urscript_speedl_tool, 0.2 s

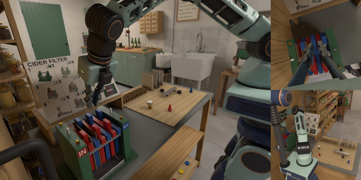R -163 229 464, -33 88 33, 70 0 71, 14. Base. Camera 486, -2 38 93, 100 4 0

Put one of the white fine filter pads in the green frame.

speedl(in_tool([0.125, 0.268, 0.029, 0.01, -0.07, -0.01]), a=5)
rq_move(228)
set_base([0.000, 0.000, 0.00])
